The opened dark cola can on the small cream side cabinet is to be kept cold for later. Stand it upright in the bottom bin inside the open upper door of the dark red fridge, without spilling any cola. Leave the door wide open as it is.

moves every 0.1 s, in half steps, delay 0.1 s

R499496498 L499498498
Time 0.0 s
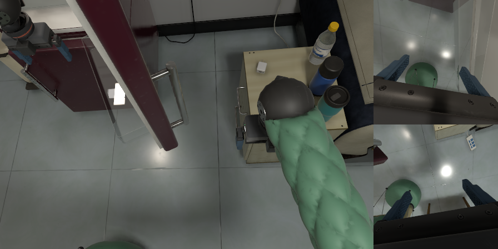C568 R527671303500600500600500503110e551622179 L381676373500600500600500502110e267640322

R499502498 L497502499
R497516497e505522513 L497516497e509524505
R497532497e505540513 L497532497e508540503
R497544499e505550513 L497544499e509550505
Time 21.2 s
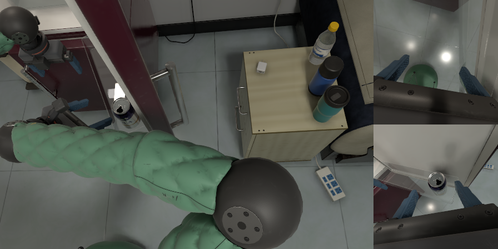C568 R422677331546567558578500437080e510603260 L381693373500600500600500502110e268657322

hold
hold
hold
hold
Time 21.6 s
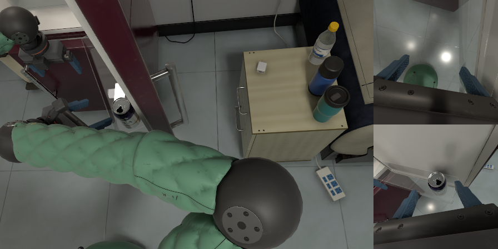C568 R422677332546567558578500437080e510603260 L381693373500600500600500502110e268657322

hold
hold
hold
hold
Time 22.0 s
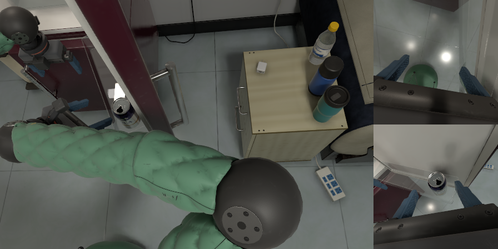C568 R422677331546567558578500437080e510603260 L381693373500600500600500502110e267657322

hold
hold
hold
hold
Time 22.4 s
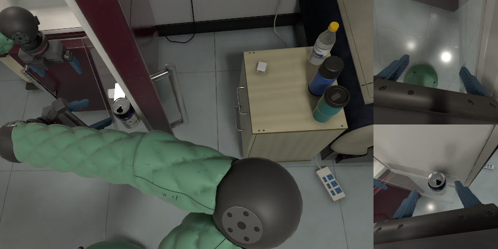C568 R422677332546567558578500437080e510603260 L381693373500600500600500502110e267657322

done
